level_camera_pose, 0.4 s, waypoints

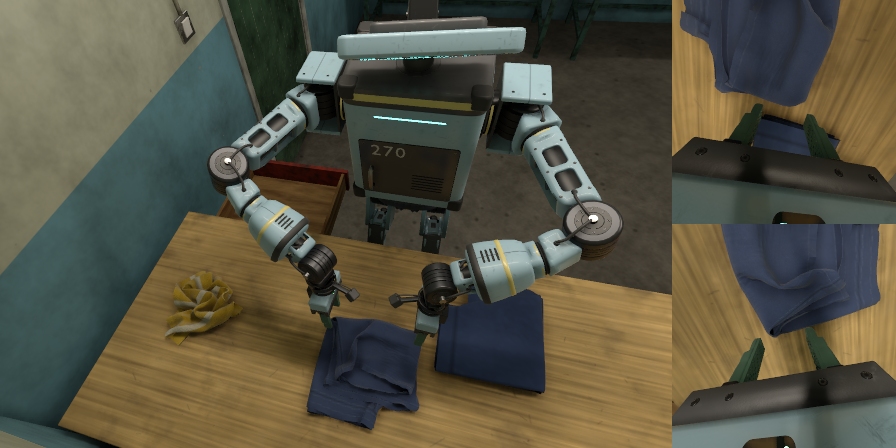R -105 970 417, 6 98 -17, -29 -15 -95, 58. L 123 970 362, -14 98 -12, 24 15 96, 58. Base. Camera 1893, -8 80 59, 100 10 0
R474742354506598483471485405058 L531743341486598488524515596058 B500500500

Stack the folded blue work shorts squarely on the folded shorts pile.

R479762356506598480473483405058 L528762345485598486526518595058
